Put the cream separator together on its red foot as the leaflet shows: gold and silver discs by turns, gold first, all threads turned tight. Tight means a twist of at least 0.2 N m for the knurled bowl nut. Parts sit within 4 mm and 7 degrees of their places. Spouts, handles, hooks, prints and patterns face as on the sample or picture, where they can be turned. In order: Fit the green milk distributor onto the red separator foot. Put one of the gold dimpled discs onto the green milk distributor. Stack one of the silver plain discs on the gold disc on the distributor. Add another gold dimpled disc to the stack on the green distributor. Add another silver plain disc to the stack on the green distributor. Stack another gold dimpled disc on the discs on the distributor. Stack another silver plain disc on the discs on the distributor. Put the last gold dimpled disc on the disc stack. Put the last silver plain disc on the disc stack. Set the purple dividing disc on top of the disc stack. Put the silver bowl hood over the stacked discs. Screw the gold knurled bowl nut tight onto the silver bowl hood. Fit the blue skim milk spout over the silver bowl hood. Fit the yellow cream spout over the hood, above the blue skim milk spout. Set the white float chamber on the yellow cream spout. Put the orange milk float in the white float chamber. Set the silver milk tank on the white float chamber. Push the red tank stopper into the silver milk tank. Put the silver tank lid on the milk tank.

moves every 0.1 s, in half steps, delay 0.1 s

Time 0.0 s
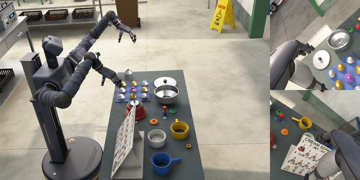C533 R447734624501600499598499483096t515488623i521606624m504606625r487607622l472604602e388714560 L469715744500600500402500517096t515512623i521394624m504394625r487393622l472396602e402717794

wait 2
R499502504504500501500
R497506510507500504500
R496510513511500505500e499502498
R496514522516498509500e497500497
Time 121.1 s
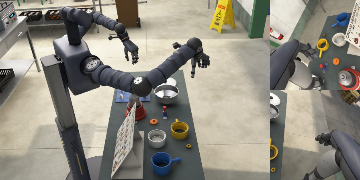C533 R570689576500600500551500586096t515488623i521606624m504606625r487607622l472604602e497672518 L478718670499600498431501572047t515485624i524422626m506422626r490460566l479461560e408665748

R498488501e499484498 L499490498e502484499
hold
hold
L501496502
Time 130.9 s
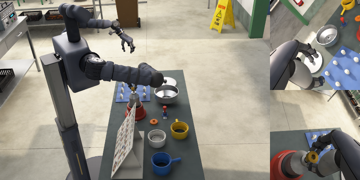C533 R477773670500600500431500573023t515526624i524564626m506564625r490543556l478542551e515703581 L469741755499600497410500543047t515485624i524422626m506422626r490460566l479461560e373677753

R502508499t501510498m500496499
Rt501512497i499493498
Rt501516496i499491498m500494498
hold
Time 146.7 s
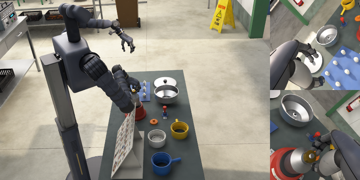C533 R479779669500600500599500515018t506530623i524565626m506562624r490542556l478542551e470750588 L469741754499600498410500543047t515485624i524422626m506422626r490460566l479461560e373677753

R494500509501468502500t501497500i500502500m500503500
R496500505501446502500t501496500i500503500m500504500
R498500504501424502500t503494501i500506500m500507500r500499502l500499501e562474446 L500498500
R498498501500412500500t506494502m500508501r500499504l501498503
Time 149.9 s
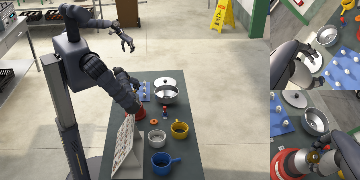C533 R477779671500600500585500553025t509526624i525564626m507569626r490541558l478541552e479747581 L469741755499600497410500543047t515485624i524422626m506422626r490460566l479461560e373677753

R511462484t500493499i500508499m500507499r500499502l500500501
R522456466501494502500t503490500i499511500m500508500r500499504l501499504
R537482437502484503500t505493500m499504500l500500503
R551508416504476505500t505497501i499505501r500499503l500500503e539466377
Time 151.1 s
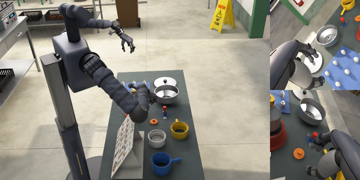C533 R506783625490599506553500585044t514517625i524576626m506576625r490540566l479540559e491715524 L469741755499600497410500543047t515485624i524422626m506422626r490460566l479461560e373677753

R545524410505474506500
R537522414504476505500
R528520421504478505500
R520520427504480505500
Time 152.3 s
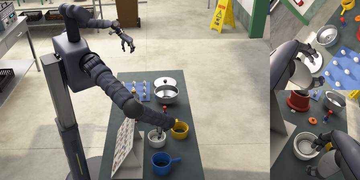C533 R517797570477597502507499600044t514517625i524576626m506576625r490540566l479539559e485697509 L469741755499600497410500543047t515485624i524422626m506422626r490460566l479461560e373677753

R501526399500472507500
R499526400500474507500
R501524406500476507500
R500522417499478506500
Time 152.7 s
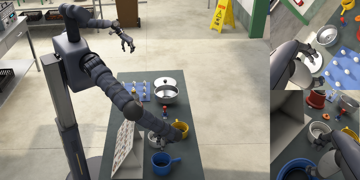C533 R517803548472596499487498599044t514517625i524576626m506576625r490540566l479539559e485701511 L469741755499600497410500543047t515485624i524422626m506422626r490460566l479461560e373677753

R500516434501482504500
R501508464500490503500
R500502490
hold
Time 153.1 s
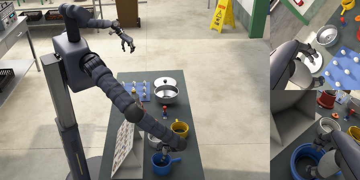C533 R517806537469595496477497597044t514517625i524576626m506576625r490540566l479539559e486707514 L469741755499600497410500543047t515485624i524422626m506422626r490460566l479461560e373677753

hold
Ri500501500
Rt500492501i500510500m500505501r500500501
Rt500475499i499528495m500519499r499503517l501497507
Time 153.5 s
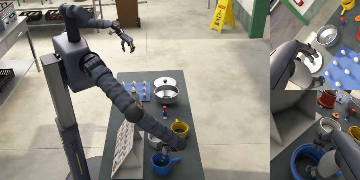C533 R517806537469595495477497597045t514517625i524577626m506576625r490540566l479539559e486707514 L469741755499600497410500543047t515485624i524422626m506422626r490460566l479461560e373677753

Rt500459491i498539489m499538492r497526542l499507531
Rt499460485i497541482m498543485r495567543l494544545
Rt499471484i498527486m498530488r497580522l488581521
Rt500486489i499514491m499516491r501560499l488576494
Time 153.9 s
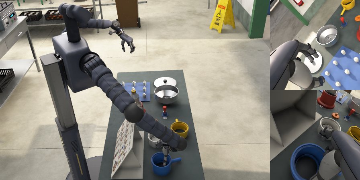C533 R517806537469595495477497597096t514470613i521625610m504622613r486599616l473580606e486707514 L469741755499600497410500543047t515485624i524422626m506422626r490460566l479461560e373677753

Rt502494495m500508495r502526492l496541482
Rt501497497r501513493l502510491
R499504498t501503503i500495504m500496504r500499502l505496504
R500522497t500504504m500495504r500498503l503496504
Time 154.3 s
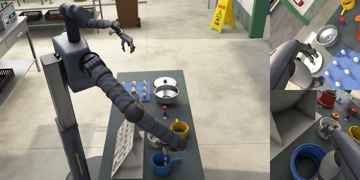C533 R517806537469595495477497597096t515464607i521630607m504629609r488628607l470620589e486707514 L469741755499600497410500543047t515485624i524422626m506422626r490460566l479461560e373677753

R499540496t500505504i500495504m500495504
R500546497t500505504i500496504m500495504r500496504l500495504
R502544499i500496504m500495504r500495504l500495504
R501536502t500503502i500496504m500495504r500495504l500495504
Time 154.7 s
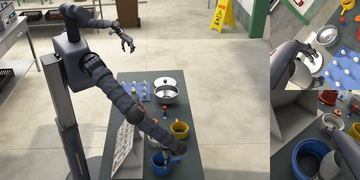C533 R517814536469595496477497597096t515470613i521623613m504622615r488623612l472614595e486713518 L469741755499600497410500543047t515485624i524422626m506422626r490460566l479461560e373677753

R500526500t500503501i500494504m500495503r500494504l500496503
R500514500t500503501i500493504m500495503r500494504l500494504
R500504500t500504502i500493504m500495503r500494504l500495504
Rt500504503i500499500m500496503r500494503l500495504
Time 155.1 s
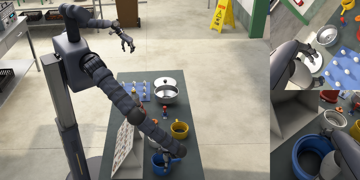C533 R517818536469595496477497597096t515475615i521618617m504616619r488615617l472608599e487719523 L469741755499600497410500543047t515485624i524422626m506422626r490460566l479461560e373677753

Rt500504503m500496503r500494503l500496503
Rt500505503m500496503r500494503l501496503
Rt500505503i500501500m500495503l501497502
Rt500504502i500501499m500495502r500501499
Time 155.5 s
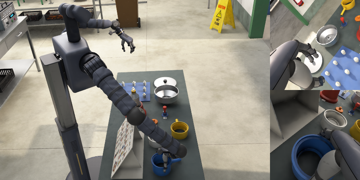C533 R517818536469595495477497597096t515480619i521618617m504611623r488608621l472602603e487719523 L469741755499600497410500543047t515485624i524422626m506422626r490460566l479461560e373677753

Rt500504502m500499500r500501500l500501499
Rt500511503i499495502m500497500r500499500l500505497
Rt500522505i499490504m500493501r500497501
Rt499528505i499487505m500489502r500496501l499504498
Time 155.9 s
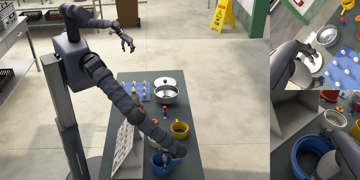C533 R517818536469595495477497597096t516485621i521616617m504611623r488609620l472604603e487719523 L469741755499600497410500543047t515485624i524422626m506422626r490460566l479461560e373677753

Rt498524504m500488502r500495501
Ri500488505m500487503
Rm501487502
Rt497522503r501497501
hold
R500498500
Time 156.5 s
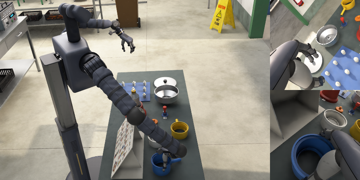C533 R517818536469595495477498597096t517488622i521616617m504611623r487608620l471606601e487719523 L469741755499600497410500543047t515485624i524422626m506422626r490460566l479461560e373677753

R499480498t495520503i500486505r501495502
R498458501502498499500
R501430504502494499500
R503416518500490500500e501428459
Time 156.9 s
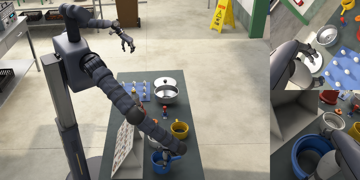C533 R517812536470595495476498597096t516488622i521616617m504611623r488609620l471606601e486714519 L469741754499600497410500543047t515485624i524422626m506422626r490460566l479461560e373677753

R512422549500486500500e511444479
R519440578501482502500e520472503
R524454595501480502500
R528460599500482500500t496520503m501486503r501493502
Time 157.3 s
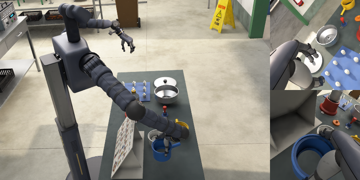C533 R521796551471595491463498593096t515488622i521616617m504611623r488609620l471606601e489703515 L469741755499600497410500543047t515485624i524422626m506422626r490460566l479461560e373677753

R526464601500482500500
R526464601501482502500
R525464599501482502500
R526464601500482500500
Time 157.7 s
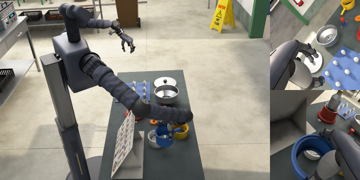C533 R526789572472595487451497587096t515487622i521615618m504610623r488608620l471606601e496707524 L469741755499600498410500543047t515485624i524422626m506422626r490460566l479461560e373677753

R526464601502482499500
R526464601502482499500
R525464599500482500500
R521464600500482500500e543502586
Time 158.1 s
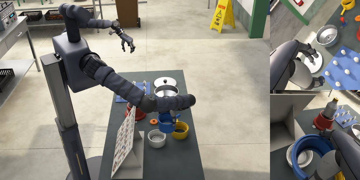C533 R532781593474595483439497579096t515487622i521615618m504610623r488608620l471606601e504711540 L469741755499600498410500543047t515485624i524422626m506422626r490460566l479461560e373677753

R512462602500482500500
R499460601500482500500
R480460596500482500500t497519503i499488504
R463458591502482499500
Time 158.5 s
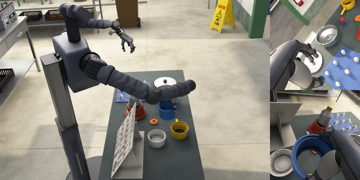C533 R532773615476595479429498571096t515487622i521615618m504610623r488608620l471606601e510710556 L469741755499600497410500543047t515485624i524422626m506422626r490460566l479461560e373677753

R446460584502482499500
R433460576500482500500e508496534
R426462571500482500500e508496534
R425464570501482502500e505498539
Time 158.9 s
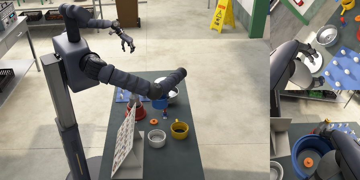C533 R521765630480595477421498562096t515487622i521615618m504610623r488608620l471606601e512710562 L469741755499600497410500543047t515485624i524422626m506422626r490460566l479461560e373677753

R422464569501482502500e504500545
R422464569500482500500
R424464568500482500500
R424464568501482502500
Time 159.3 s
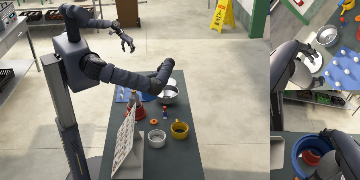C533 R503757647483595474413498549096t515487622i521615618m504610623r488608620l471606601e512710575 L469741755499600497410500543047t515485624i524422626m506422626r490460566l479461560e373677753

R424464568501482502500t498518502m501485502r500493502
R422464569500482500500e493492576
R423466571500482500500e489488581
R427480566501482502500e483492581
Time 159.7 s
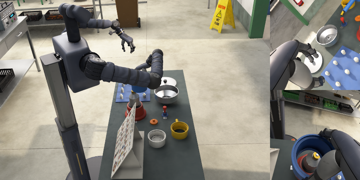C533 R488750660486595472407498538096t516488622i521616617m504610623r487608621l471606601e511709587 L469741755499600497410500543047t515485624i524422626m506422626r490460566l479461560e373677753

R445520550501482502500
R464560532502484499500
R484588512t495516502r501493502
R496596501501496502500
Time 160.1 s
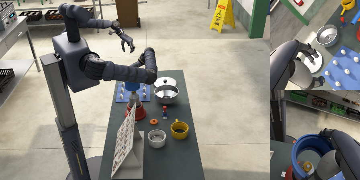C533 R477760669490595470403498526096t517488622i521616617m504611623r487608621l471606601e505713602 L469741755499600497410500543047t515485624i524422626m506422626r490460566l479461560e373677753

R500586497
R500566500
R500534500
hold
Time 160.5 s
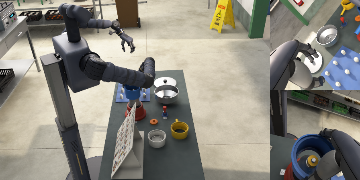C533 R478774669489595470403497525096t516488622i521616617m504611623r487608621l471606601e502718604 L469741755499600497410500543047t515485624i524422626m506422626r490460566l479461560e373677753

R500498500
hold
R502502499t494517502i500487505m501484503r502492502
R506514501500498497500
R508528504502496496500
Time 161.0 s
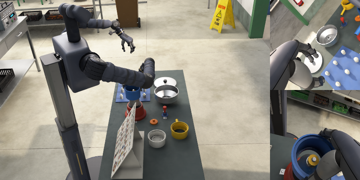C533 R478775669490595471403497525096t516488622i521616617m504610623r487608621l471606601e501719604 L469741755499600497410500543047t515485624i524422626m506422626r490460566l479461560e373677753

R505544504
R502554499e487512512
R499558498
R500554500
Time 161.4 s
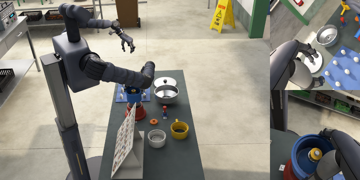C533 R479785670492595471403499523096t516488622i521616617m504610623r488608621l471606601e498722607 L469741755499600497410500543047t515485624i524422626m506422626r490460566l479461560e373677753

R499546498
R500534500
R500516500
hold
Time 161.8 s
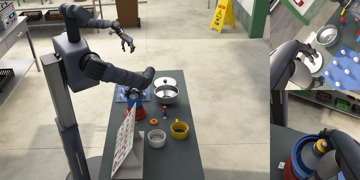C533 R479794670492595471403499523096t516488622i521616617m504610623r488608621l471606601e495724609 L469741755499600497410500543047t515485624i524422626m506422626r490460566l479461560e373677753

hold
hold
R502500499500498500500t497508502i500494503m501493502r501497501
Rt500499500i500501500m500500501r500501500
Rt500499499i500501499m500501499r500502499l500502499
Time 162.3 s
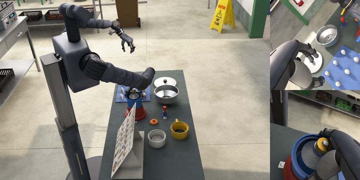C533 R479794670492595471403499523096t516487622i522617617m504611624r488608620l471606601e494724609 L469741755499600497410500543047t515485624i524422626m506422626r490460566l479461560e373677753

Rt500498499i500502498m500502498r500502498l500503498
Rt500498498i500503497m500503497r500503498l500504497
Rt499492496i500510492m500508493r500509494l500512490
Rt500484490i500510492m500512489r500512492l498515486
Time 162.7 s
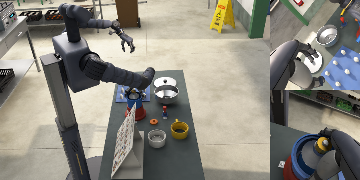C533 R479794669492595471403499522096t516484620i522619615m504614622r488611619l471608600e494724609 L469741755499600497410500543047t515485624i524422626m506422626r490460566l479461560e373677753

R500494500t501485490m500513490r500510493l498512488
R500464500t499491493m500508495r500510493l499505495
R502430499t499497497i499499502m500503499l500501498
R511406492t499499499e541466471
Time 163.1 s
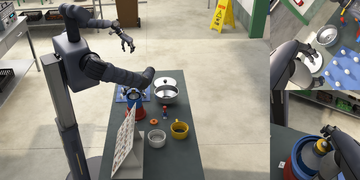C533 R479791670492595471403499522096t516468610i522629607m504628611r487624610l470622587e496723608 L469741755499600497410500543047t515485624i524422626m506422626r490460566l479461560e373677753

R519402483500504500500e543462464
R534418472498514501500e541468451
R545442463498524501500
R551460458498534501500
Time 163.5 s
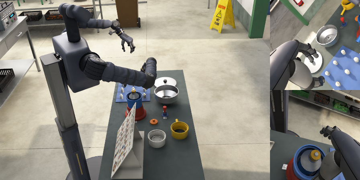C533 R483772666491596472404499527096t515467609i521627610m504628611r487628607l470623586e504716600 L469741755499600497410500543047t515485624i524422626m506422626r490460566l479461560e373677753

R553470457498538501500
R554478456500538500500
R554482456500538500500
R553484457500540500500
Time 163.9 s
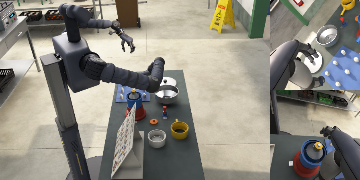C533 R494765657484595475414499551096t515467609i521627610m504628611r487628607l470623586e510714583 L469741755499600497410500543047t515485624i524422626m506422626r490460566l479461560e373677753

R553486457498540501500
R554490456498538501500
R556496455500538500500e500486430
R555504453500538500500
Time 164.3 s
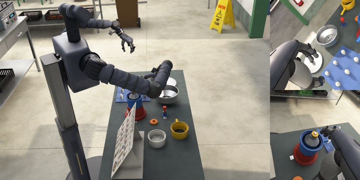C533 R505762648477595480433499574096t515467609i521627610m504628611r487628607l470623586e511713568 L469741755499600497410500543047t515485624i524422626m506422626r490460566l479461560e373677753

R553512454500538500500
R550522457500538500500
R550528460500540500500
R547536462500540500500
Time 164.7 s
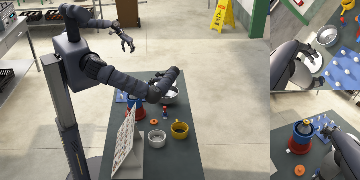C533 R517764639472595488457498590096t515467609i521627610m504628611r487628607l470623586e509711554 L469741755499600497410500543047t515485624i524422626m506422626r490460566l479461560e373677753

R543542464500538500500
R539548465500538500500
R537552467500538500500
R536554468500538500500
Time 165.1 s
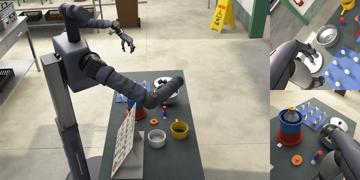C533 R526773632469595497484498599096t515467609i521627610m504628611r487628607l470623586e505713545 L469741755499600497410500543047t515485624i524422626m506422626r490460566l479461560e373677753

R537552469502540499500e484506472
R537552469500540497500
R534552469499538498500
R534552469500538500500
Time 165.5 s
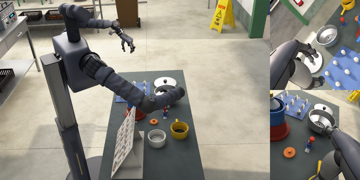C533 R534784625470595507514498599096t515467609i521627610m504628611r487628607l470623586e501715539 L469741755499600497410500543047t515485624i524422626m506422626r490460566l479461560e373677753

R535552471500540500500
R534552469500540500500
R534552469499538498500
R534552469499538498500
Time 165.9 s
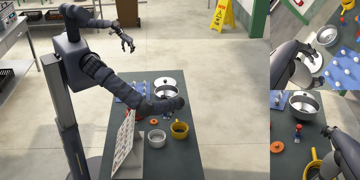C533 R542796619472595515542498591096t515467609i521627610m504628611r487628607l470623586e498718536 L469741755499600497410500543047t515485624i524422626m506422626r490460566l479461560e373677753

R535552471502538499500
R535552471502538499500
R531548471499534498500
R518528484499522498500
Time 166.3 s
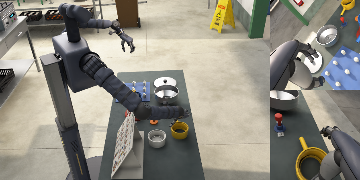C533 R550807613478595523566497575096t515467609i521627610m504628611r487628607l470623586e495723537 L469741755499600497410500543047t515485624i524422626m506422626r490460566l479461560e373677753

R506508495
R500500500
hold
R500502500t500503503i500494505m500495504r500496504l500499501
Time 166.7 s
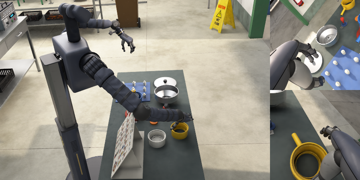C533 R552810611481595524573497569096t515467609i521627610m504628611r487628607l470623586e494724537 L469741755499600497410500543047t515485624i524422626m506422626r490460566l479461560e373677753

R498518501t500506504i500493505m500494504r500495504l501499502
R497538502t500505504i500493505m500494504r500494504e496520521
R497546502i500493504m500494504r500494504
R500544500i500495504m500495504r500495504l501496504
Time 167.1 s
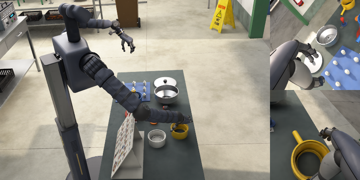C533 R552817611481595524573497569096t515472614i521619616m504621616r488621612l470622587e493728541 L469741755499600497410500543047t515485624i524422626m506422626r490460566l479461560e373677753

R500536500t500501500i500496503m500495503r500496503l501495505
R500526500t500502501i500496503m500495503r500495503
R499516498t500504502i500499500m500495503r500495503l501497503
Rt500505503m500496503r500495503l500497503
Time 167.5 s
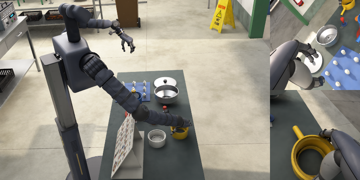C533 R552822611481595524573497569096t515474615i521617618m504615620r488616616l471617592e492732545 L469741755499600497410500543047t515485624i524422626m506422626r490460566l479461560e373677753

Rt500505503m500496503r500496503l500496503
Rt500504503m500496503r500496503l500496504
Rt500498499m500495503r500496503l500495504
Rm500494502r500494502l500494504
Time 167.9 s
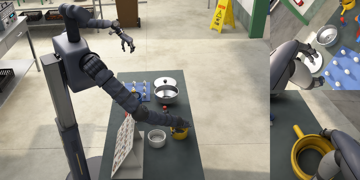C533 R552823611481595524573497569096t515478618i521617618m504610624r488611620l472612596e491732546 L469741755499600497410500543047t515485624i524422626m506422626r490460566l479461560e373677753

Rt500500499m500499500r500498501l500494505
Rt499513505i500495502m500498500
Rt500524508i500490504m500496500
Rt500529508i500487505m500493501
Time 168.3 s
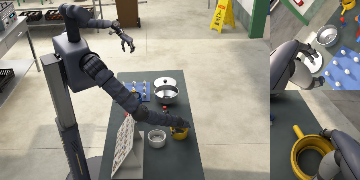C533 R552823611481595524573497569096t515480618i521615618m504608624r488608621l472606601e491732546 L469741755499600497410500543047t515485624i524422626m506422626r490460566l479461560e373677753

Rt501524505i499487504m500491501
Rt500523504i499484505m500488502r500494502l500498501
Rt499522504r500493502
Rt496520503i499483506m501486502
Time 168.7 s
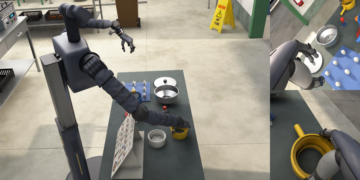C533 R552823611480595524573498569096t518487621i521615618m504609624r487607622l472604602e492732546 L469741755499600497410500543047t515485624i524422626m506422626r490460566l479461560e373677753

hold
hold
R500482500t494520503i499482506r501495501
R497462502
R492448509502492499500
